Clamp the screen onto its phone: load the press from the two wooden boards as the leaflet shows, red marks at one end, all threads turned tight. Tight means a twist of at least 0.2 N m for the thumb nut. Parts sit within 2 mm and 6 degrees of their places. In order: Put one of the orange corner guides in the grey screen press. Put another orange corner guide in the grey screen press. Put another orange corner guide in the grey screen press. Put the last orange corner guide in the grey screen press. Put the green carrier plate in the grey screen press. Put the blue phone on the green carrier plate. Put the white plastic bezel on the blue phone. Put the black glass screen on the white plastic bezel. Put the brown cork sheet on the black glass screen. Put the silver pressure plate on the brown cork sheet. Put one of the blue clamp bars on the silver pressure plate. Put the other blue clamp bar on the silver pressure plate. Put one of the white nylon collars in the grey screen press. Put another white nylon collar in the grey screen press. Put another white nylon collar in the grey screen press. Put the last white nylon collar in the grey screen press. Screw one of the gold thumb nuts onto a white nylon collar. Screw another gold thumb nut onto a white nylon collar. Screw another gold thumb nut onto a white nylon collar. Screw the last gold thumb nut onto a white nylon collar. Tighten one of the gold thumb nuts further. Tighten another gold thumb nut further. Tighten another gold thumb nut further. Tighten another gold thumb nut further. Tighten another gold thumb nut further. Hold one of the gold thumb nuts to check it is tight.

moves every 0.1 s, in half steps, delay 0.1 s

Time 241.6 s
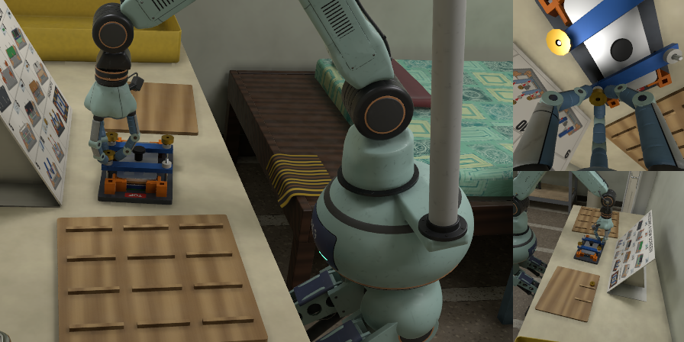C529 R451694608500600500546500411020t500482647i515509646m485511647e524585618

R500500500500616500500
R500500500498616501500
R501500502498616501500m510490494
R501500502500616500500
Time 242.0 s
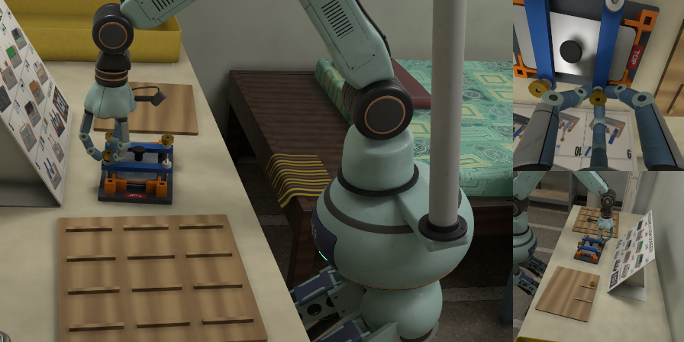C529 R451694608500600500461500408019t500482647i515509646m485510647e524585618

R501500502500616500500
R501500502498616501500m509489494
R501500502498616501500
R501500502497618499500
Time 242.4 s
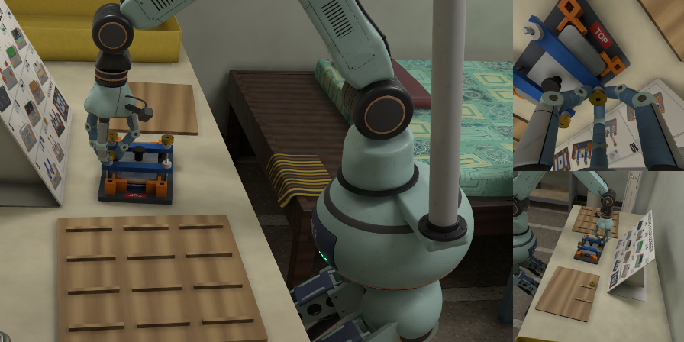C529 R451694608500600500404500472019t500482647i515509646m485510647e524585618

R501500502499616498500
R503500501500618500500
R503500501500616500500
R503500501500616500500
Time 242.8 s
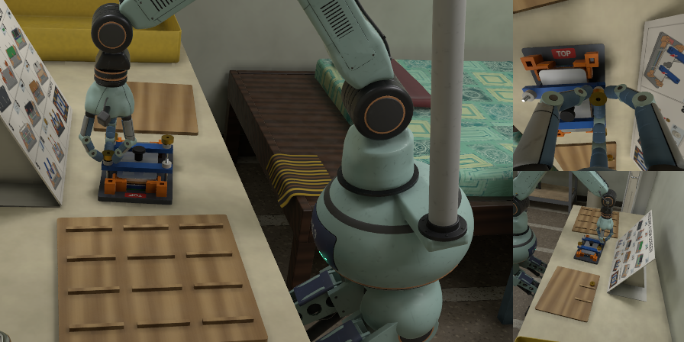C529 R451694608500600500417500556019t500482647i515509646m485510646e524585618

R503500501500618500500
R503500501500616500500m509488494
R502500499498616501500
R502500499500618500500
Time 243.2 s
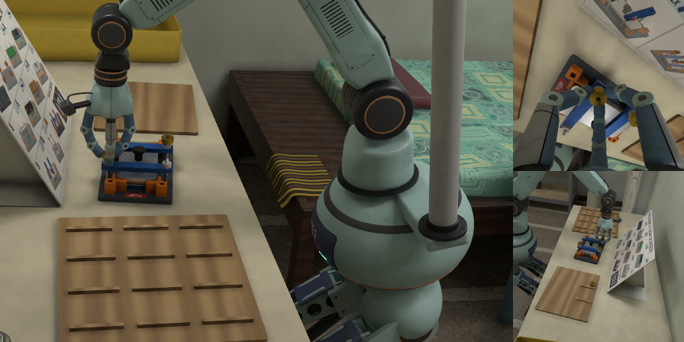C529 R451694608500600500491500600019t500482647i515509646m486510646e524585618

R502500499500616500500
R502500499500616500500
R502500499500616500500
R502500499500610500500
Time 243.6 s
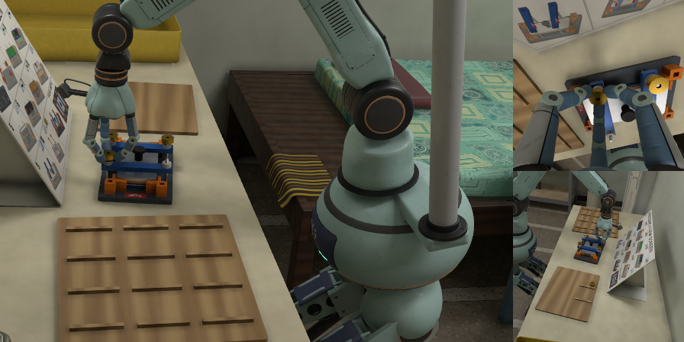C529 R451694608500600500572500569019t500482647i515509646m485509646e524585618

R500500500500566500500
Ri492495496m508488494
Rt500508497i494497497m507489495
Rt500507497i495497498m505492496
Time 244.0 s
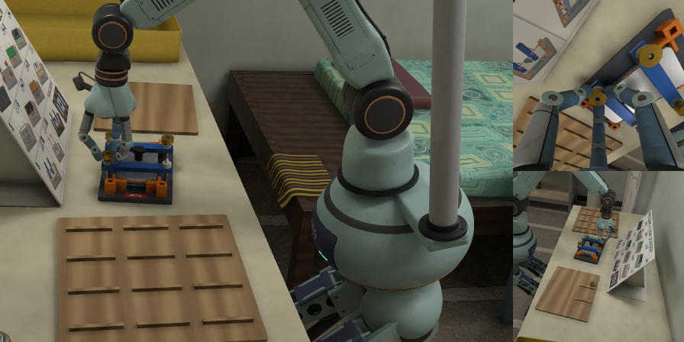C529 R451694608500600500594500535019t500481647i515509646m485509646e524585618

Rt500505498i497498498m504494497
R499500498500492500500t500502499i499499499m502498499
R499500498500478500500t500499500i501500500m499500500
R500500500500440500500t500497500i503501500m498501500
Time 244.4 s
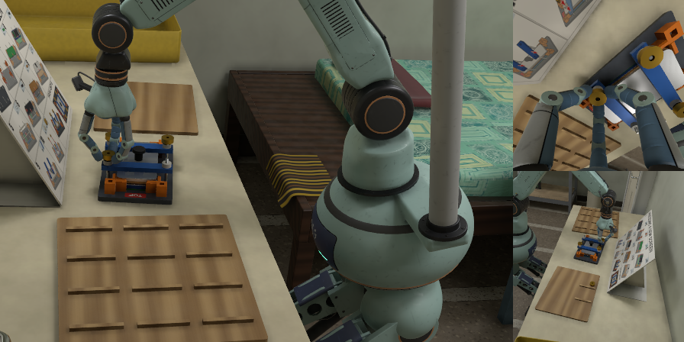C529 R451694608500600500592500540021t500481647i516510646m484510647e524585618

R500500500500404500500t500495500i504502500m496502500
R500500500500388500500t500495500i505502500m495503500
R500500500500384500500
R500500500500384500500t500499500m498501500
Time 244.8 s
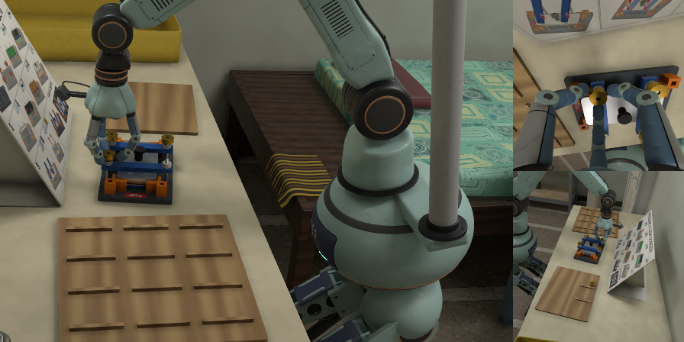C529 R451694608500600500543500590031t500475647i520512646m480512647e524585618

R500500500500384500500
R500500500500382500500
R500500500500382500500
R500500500500384500500
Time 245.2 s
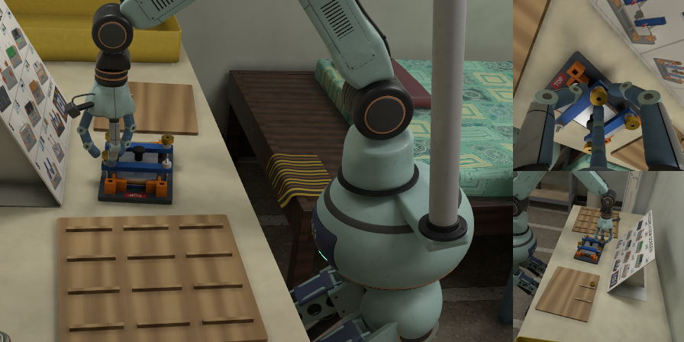C529 R451694608500600500458500591034t500475647i521513646m479512647e524585618

R500500500500382500500
R500500500502382499500
R500500500502384499500
R500500500500382500500
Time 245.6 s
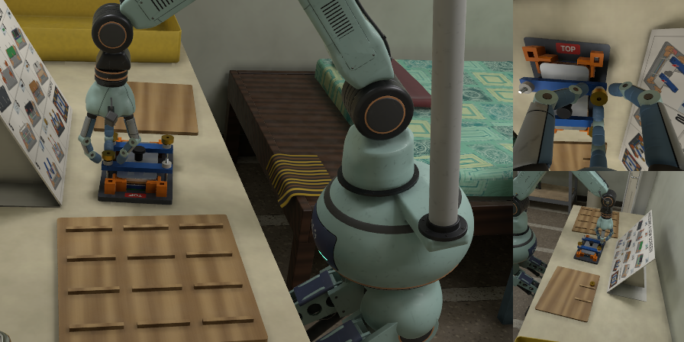C529 R451694608501600500403500524034t500475647i521513646m479512647e524585618

R500500500500386500500
R500500500500384500500
R500500500500382500500
R500500500500382500500
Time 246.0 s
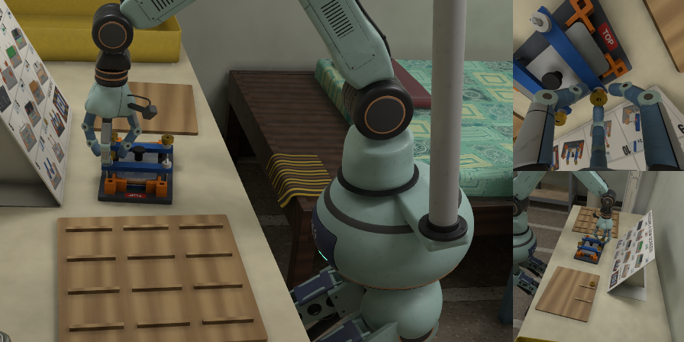C529 R451694608500600500420500440034t500475647i522513646m479512647e524585618

R500500500502384499500
R500500500502384499500
R500500500500384500500
R500500500500384500500
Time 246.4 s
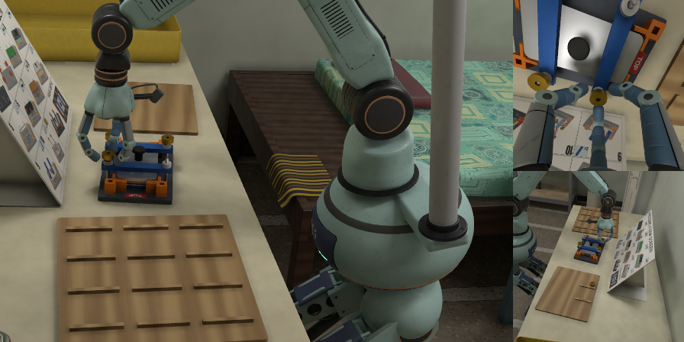C529 R451694608501600500496500400034t500475647i521513646m479512647e524585618

R500500500500384500500
R500500500500386500500
R500500500501382502500
R500500500501382502500
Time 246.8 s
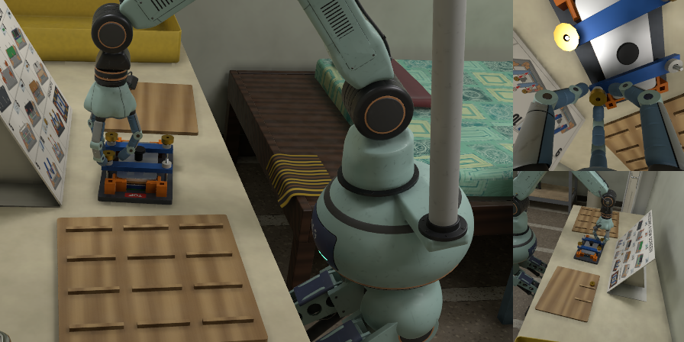C529 R451694608500600500574500433034t500475647i522513646m479512647e524585618

R500500500500390500500
R500500500500432500500
R500500500500478500500
hold
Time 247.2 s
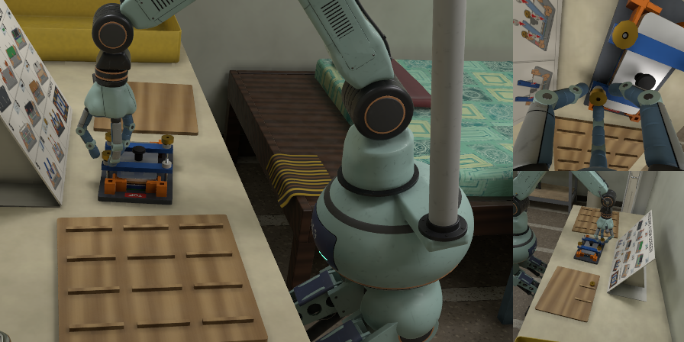C529 R451694608500600500600500490034t500475647i521513646m479512647e524585618

hold
R500500500500502500500t500506499i496498500m505497500
R500500500500504500500
R500500500500510500500t500506500i496498500m505497500
R500500500500524500500t500500501i496497500m505497500
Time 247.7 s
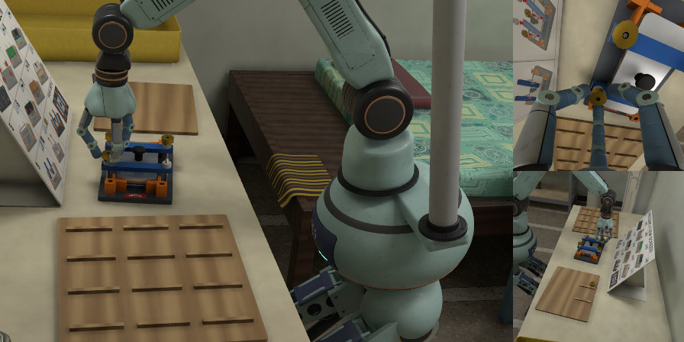C529 R451694608500600500599500489026t500479646i519511646m482510647e524585618

R500500500500560500500t500499500i496497500m505497500
R500500500500596500500i499499500m501500499
R500500500500612500500t500506498i496498498m505496497
R498500501500616500500t500509497i493496496m508493495
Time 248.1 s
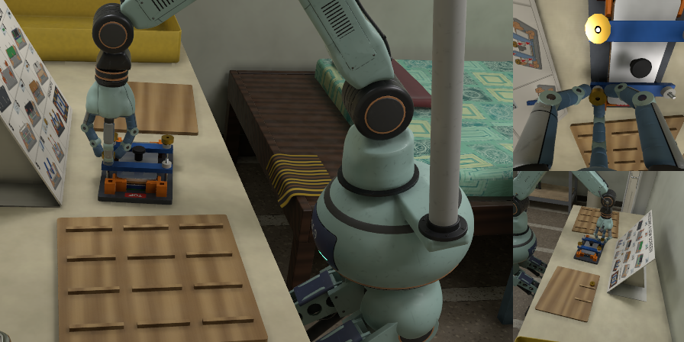C529 R451694608500600500585500448023t500479647i516509647m485511648e524585618

R498500501500616500500t500511496i490495495m511491494
R500500500500614500500m511490493
R501500502500614500500i491494495
R501500502498616501500
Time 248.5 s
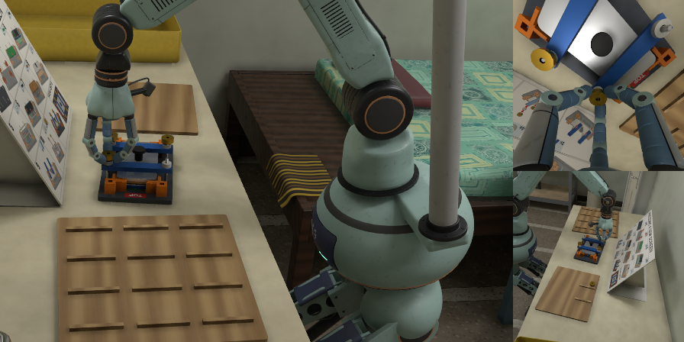C529 R451694608500600500514500401020t500482647i515509646m486511647e524585618

R501498502498618501500m510491494
R501498502500614500500
R501500502500618500500
R501500502500618500500
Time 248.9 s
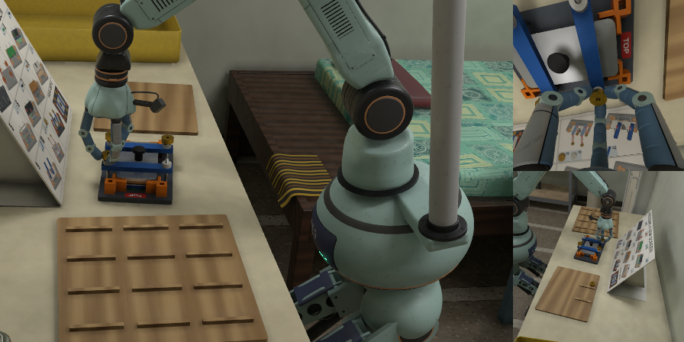C529 R451694608500600500433500425019t500482646i515509646m486512647e524585618

R501498502498616501500
R503498501498614501500
R503500501498616501500
R503500501500618500500
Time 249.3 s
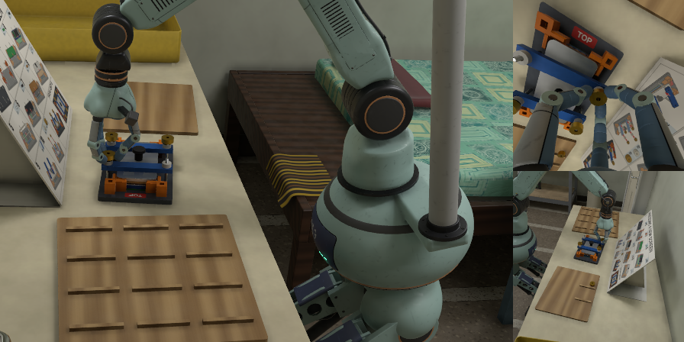C529 R451694608500600500400500505020t500482646i515509646m487512647e524585618

R503498501499616498500
R502500499498618501500
R502500499498616501500
R502498499500616500500
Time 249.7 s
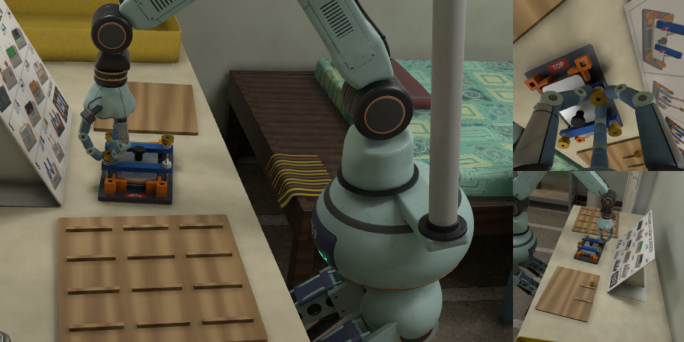C529 R451694608500600500440500580019t500482646i515509646m487512646e524585618

R500500500500614500500
R502500499500614500500i490495495m510489494
R502498499498618501500
R500498500500616500500
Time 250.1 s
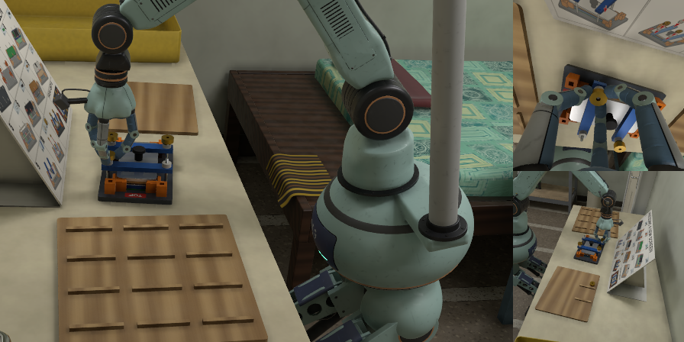C529 R451694608500600500525500597019t500482646i515509646m487512646e524585618

R500498500500618500500
R500500500500606500500
R500500500500566500500
R500498500500524500500
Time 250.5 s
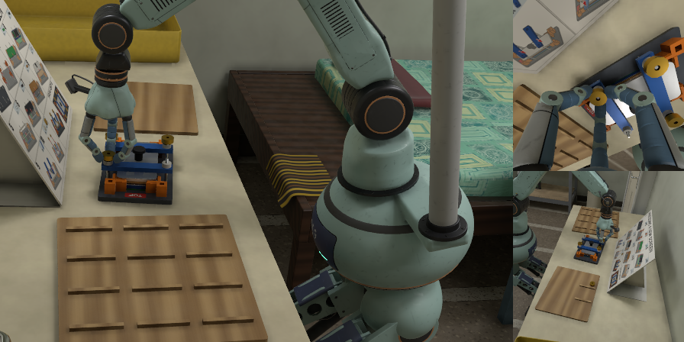C529 R451694608500600500589500545019t500482647i515509646m487511647e524585618

hold
hold
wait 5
Rt500505498i495498498m505495497
R500496500t500499500i499500500m501500500
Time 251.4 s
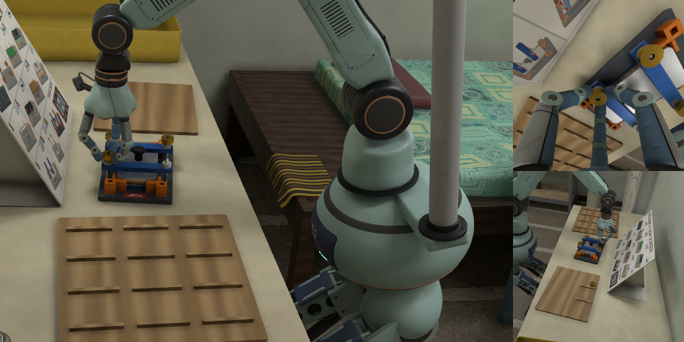C529 R451694608500600500594500535019t500482647i515509646m486511647e524585618

Rt500498500i502501500m498501500
Rt500496500i504502500m497502500
Rt500495500i505503500m494502500
Rm494501500
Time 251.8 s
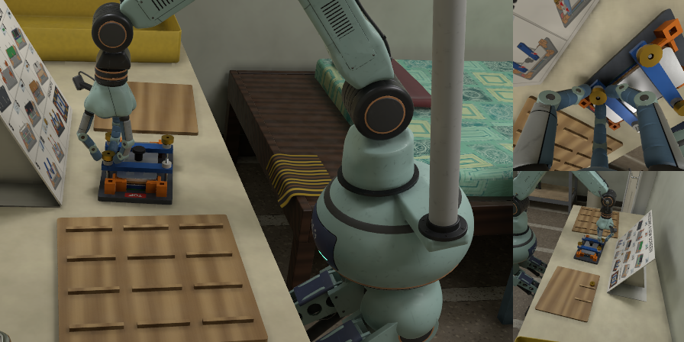C529 R451694608500600500594500535026t500478647i518511646m484513647e524585618

Rt500498500i502501501m496500500
Ri501500500m498499499
hold
hold
R499486503500496500500
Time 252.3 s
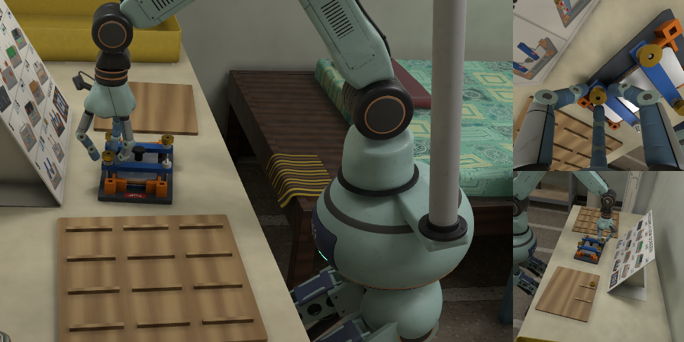C529 R451694608500600500594500535033t500475647i521512646m479513646e524585618

R500462507500490500500
R496456519500472500500
R494468541500446500500
R489482556500426500500
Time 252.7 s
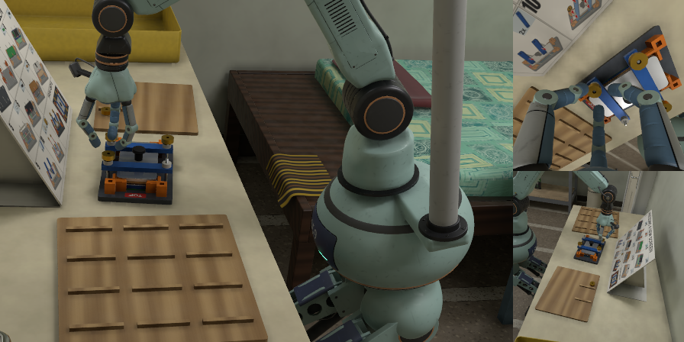C529 R451687611500600500586500550033t500475647i521512646m479513646e526583619

R488492564502416499500
R488500568502408499500
R488502568500408500500
R488500568500408500500
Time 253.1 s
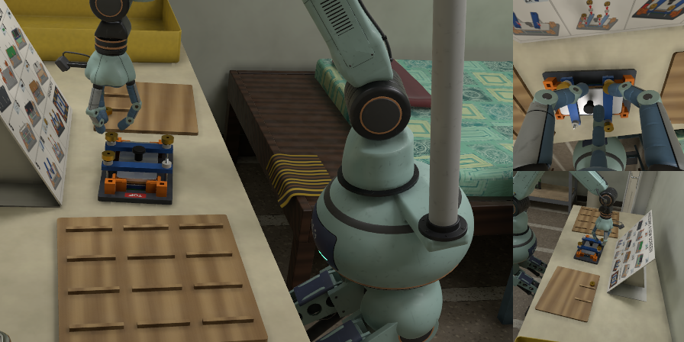C529 R448685625501600500539500592033t500475647i521512646m479513646e526583623

R487500569503406501500
R488502568503406501500
R488502568500408500500
R488504568500408500500
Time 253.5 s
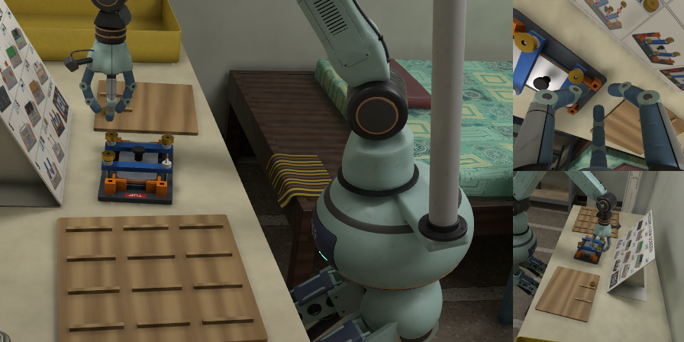C529 R446685640500600500469500595033t500475647i521512646m479513646e523585628

R488506568502408499500
R487508567502406499500
R488510568502406499500
R487512569501406502500
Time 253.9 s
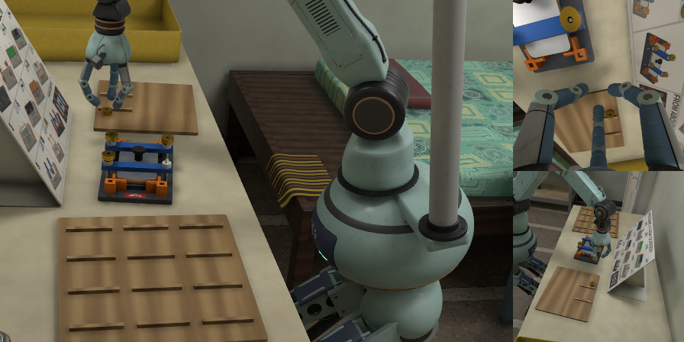C529 R443687655501600500415501552033t500475647i521512646m479513646e519588634

R488516568501408502500
R488520568502406499500
R487522567502406499500
R488528564500414500500
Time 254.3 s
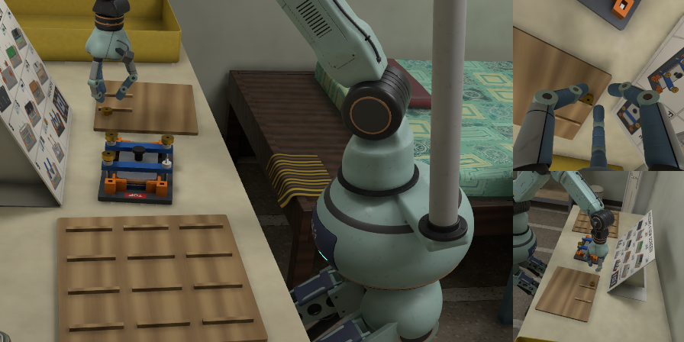C529 R440690670501600500401500485033t500475647i521512646m479513646e515593640

R490534557500424500500
R494528538503448501500
R498512516503476501500
hold
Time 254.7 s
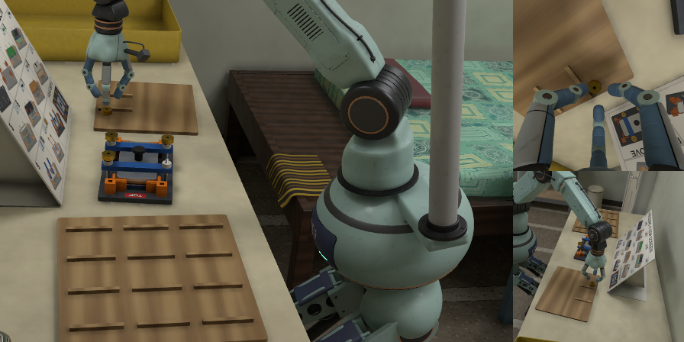C529 R439697681501600500420500441033t500475647i521512646m479513646e510599647

hold
hold
hold
R498528501
R498552501
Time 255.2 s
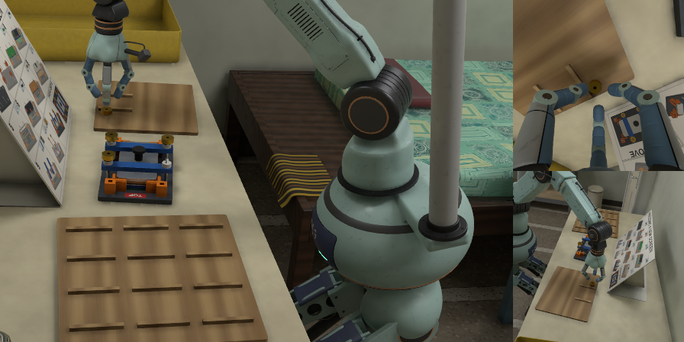C529 R439696681500600500420500440033t500475647i521512646m479513646e510599647

R500548500
R500528500
R500512500
hold
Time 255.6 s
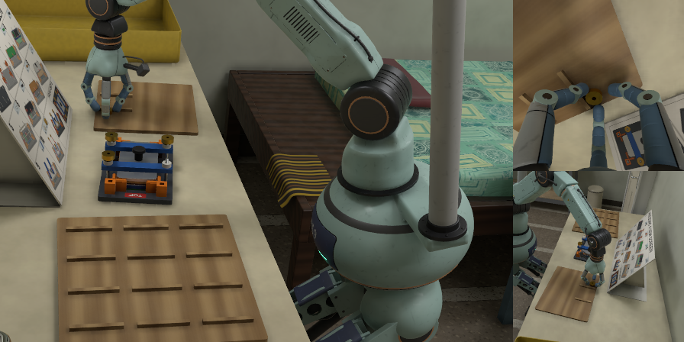C529 R438705681500600500420501440033t500475647i521512646m479513646e508602648

hold
hold
Rt500511500i491495501m509494501
Rt500504499i497498499m503498499
Rt500508497i492495496m508495496
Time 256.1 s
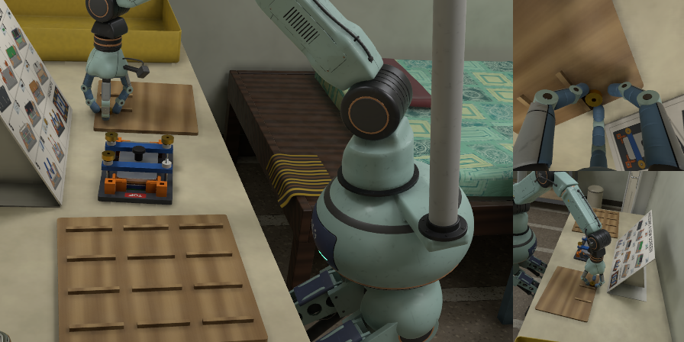C529 R438706681500600500420500440029t500477647i519511647m480512647e508602648

Rt500509495i491495494m511493493
Rm509493495
Ri495497498m508492496
R502484499t500507498i498499500m506492497
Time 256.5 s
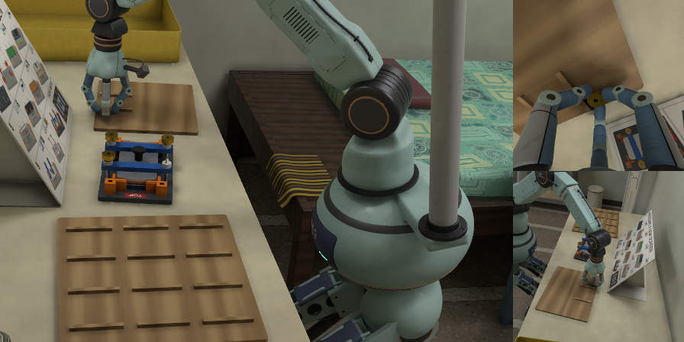C529 R438706681500600500420500440019t500481646i512507643m484512645e507602648

R503454498500498500500t500505498i500500501m504493498
R508436487500486500500m504492498
R519442468500468500500
R531454443500446500500i498499499
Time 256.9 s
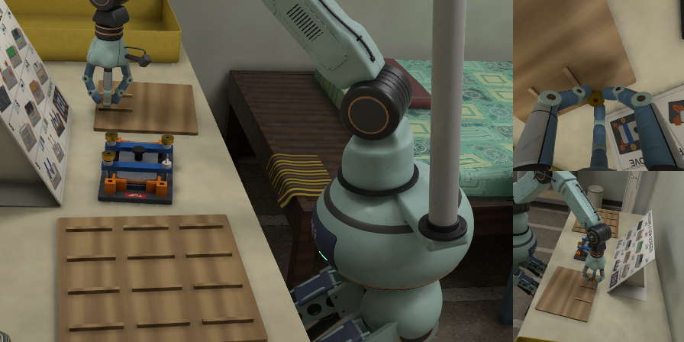C529 R439698680500600500423500436020t500480646i512507644m483512646e511598646

R544460419499424498500
R551468407499412498500t500507497i497499498m506492496
R556474404499404498500t500508497i497498498m507491496
R556482404501404497500i496497498m508491495
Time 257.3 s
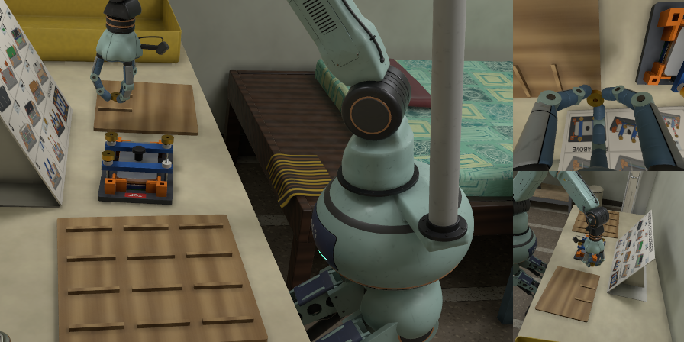C529 R448689664500600500465500406020t500480646i511507644m483511646e521587637

R556486401501404497500
R556492401499404498500m508491495
R556496404499408498500t500509496i497498498
R556498401499404498500
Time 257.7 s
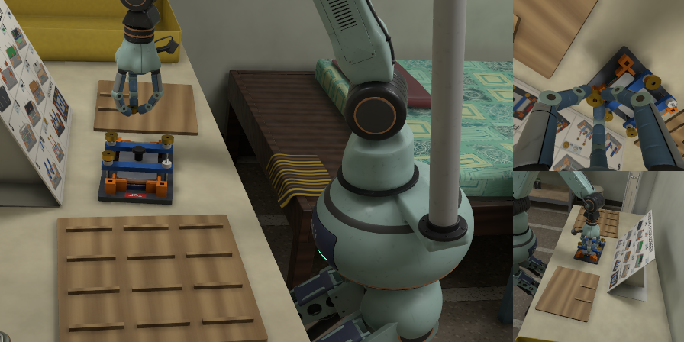C529 R460686643500600501536501407019t500480646i511506643m483511646e533578628

R555498402499406498500
R552500406499410498500
R550502410499412498500m507490496
R541512429497430499500
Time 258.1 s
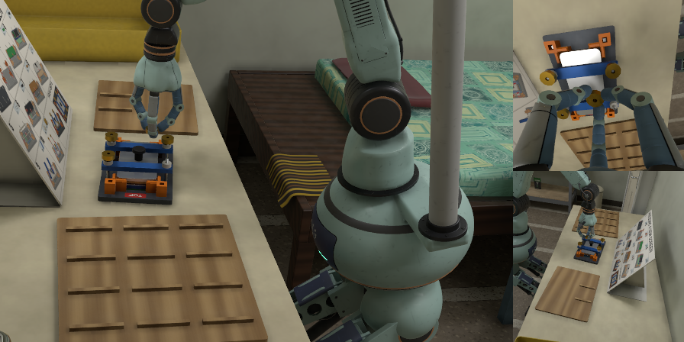C529 R473686621500600501588501453019t500480646i511506643m483511646e544574623

R527528455497454499500
R513528477499476498500
R503514491499492498500
R501504497t500507497i500499500m507491495
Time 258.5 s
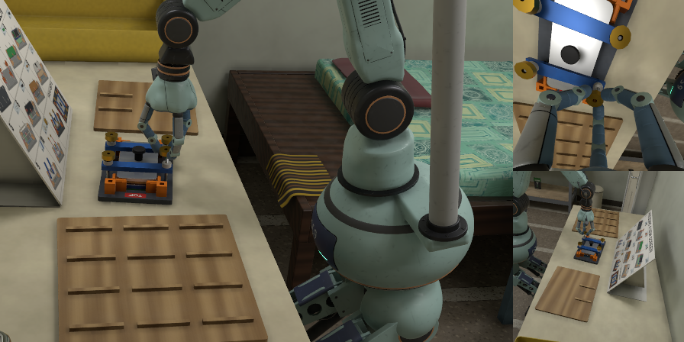C529 R479690610500600501599500490019t500480646i510506643m482510646e546573621

Rt500506498i502501501m505492496
hold
hold
Rt500507497i499499500m506493497
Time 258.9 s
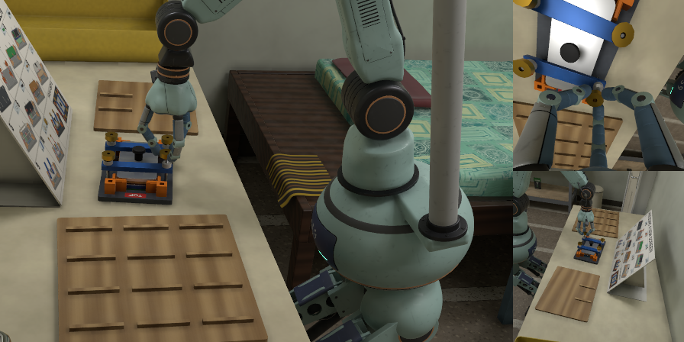C529 R479690610500600500600500491020t500480647i512507644m482510646e546573621

R498502501
hold
hold
Rt500507497m507492496
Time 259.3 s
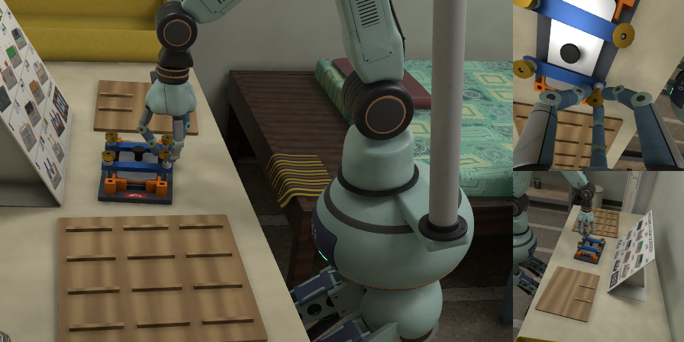C529 R479691610500600500600500490020t500480646i512507644m482510646e545573621

Ri499499499
Ri498499499
R502500503500496500500t500508497
R506500508500494500500i498499499m508491496
hold
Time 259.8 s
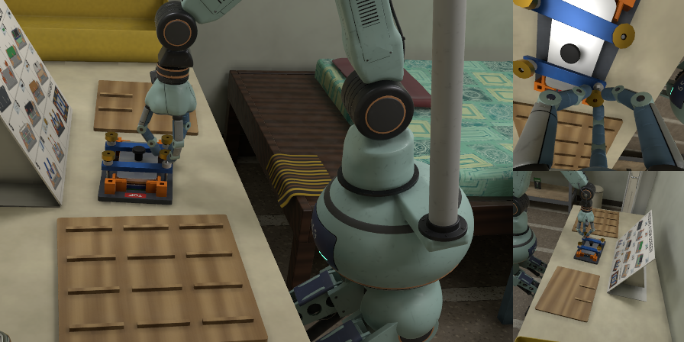C529 R479691610500600500600500492020t500480646i511507644m482510646e546573621

R502504503
R500508500
R500508500
R500510500
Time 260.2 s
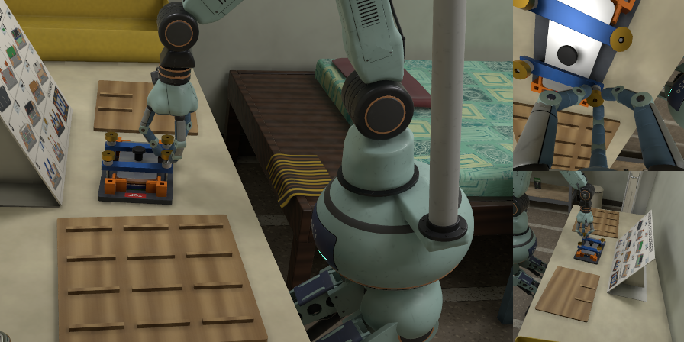C529 R480692611500600500600500493019t500480646i511507644m482510646e546573621

R500510500
hold
hold
R498502494500516500500i497498499m508491495
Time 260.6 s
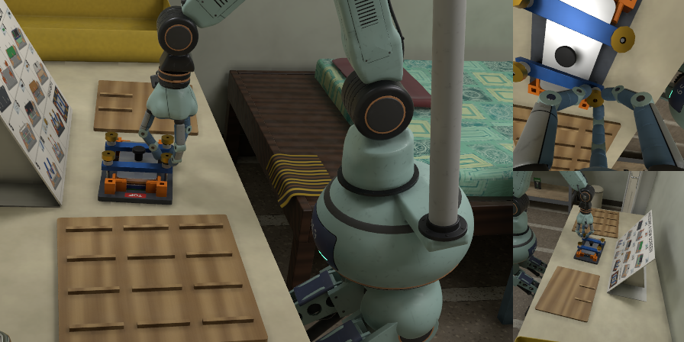C529 R480693611500600500600500493019t500480647i511507644m482510646e545574621

R495502489500536500500
R496502491500570500500i496498498
R496502493500600500500
R497502495498612501500
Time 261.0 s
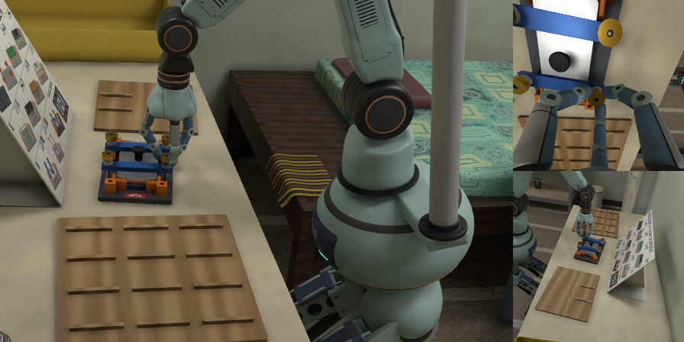C529 R480693611501600500593499464019t500480646i513506644m485512646e544574621

R495502496499618503500i494499497m504488496
R495502496500616500500
R494500499500618500500
R494500499498616501500
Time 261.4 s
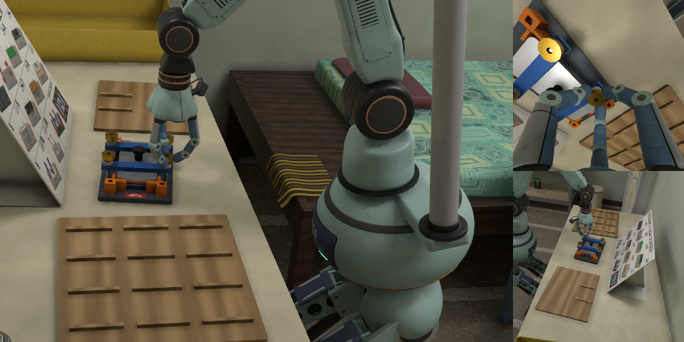C529 R480693610500600500534500406019t500480646i513506644m485512645e544574621

R496502501498618501500t500508496i493500497m503487496
R494502502500616500500
R495500503500616500500
R497500502500618500500
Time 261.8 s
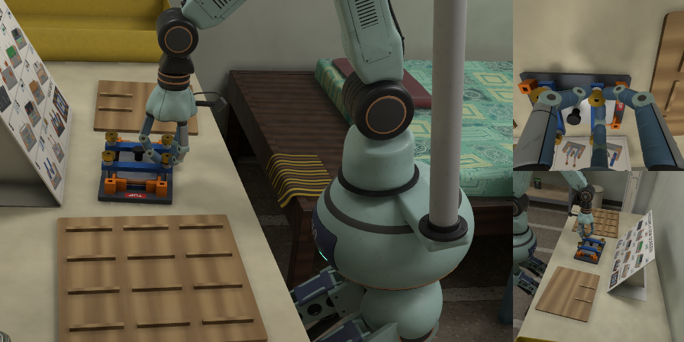C529 R480693609501600500450500413019t500481646i512507644m484512646e544574620

R498502504500618500500
R499502506500616500500
R501500504500616500500t500507498
R502500506500618500500
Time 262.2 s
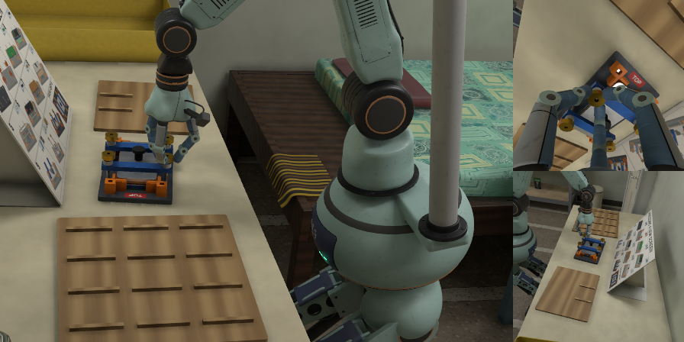C529 R479693609500600500401500483020t500481646i512508643m484512646e544574620

R503502505500616500500
R503502505500616500500
R505502504500618500500t500507497i493497497
R507502503500616500500
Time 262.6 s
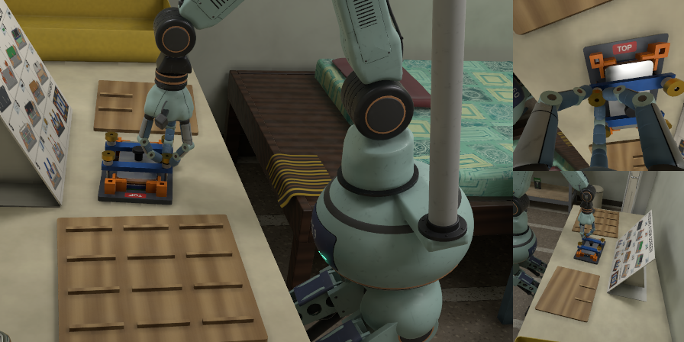C529 R478693610500600500425500566020t500481646i512508644m484512646e544574621

R507502503500614500500
R507502500500618500500
R507502500499616498500
R506502498499616498500
